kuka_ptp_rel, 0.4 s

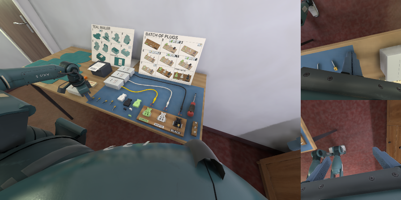R joints -6 111 12 126 110 -82 38, 329 -350 201, 0 0 -100, 0 -100 0, 110. L joints 101 92 -120 94 -92 71 -23, 342 548 14, 0 0 -100, 43 90 0, 1. Torso joints 355. Base. Head 23 49. Camera 101 30 481, 61 26 -75, 39 -92 0

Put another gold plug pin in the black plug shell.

R: PTP_REL {A1 0.05, A2 -0.04, A3 -0.04, A4 0.01, A5 -0.02, A6 -0.02, A7 -0.01}
L: PTP_REL {A1 0.82, A2 0.75, A3 1.56, A4 0.89, A5 -0.27, A6 2.40, A7 0.17}
L: GRIP(0.0)
